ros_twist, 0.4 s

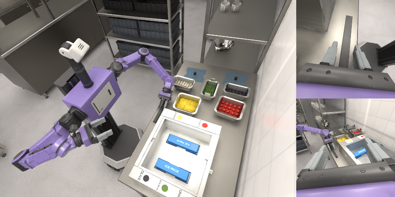R 364 -213 381, 50 85 -16, 86 -48 19, 94. L 439 209 22, -1 -81 -59, -100 0 0, 42. Base. Camera 832 -439 1072, -39 51 -77, 88 45 -15

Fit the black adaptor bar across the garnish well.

right_twist: {linear: {x: 0.000, y: 0.000, z: 0.000}, angular: {x: 0.00, y: 0.00, z: 0.00}}
right_gripper: {position: 0.094}
left_twist: {linear: {x: 0.001, y: 0.000, z: -0.001}, angular: {x: 0.00, y: 0.00, z: 0.00}}
left_gripper: {position: 0.002}
cmd_vel: {linear: {x: 0.000, y: 0.000}, angular: {z: 0.000}}
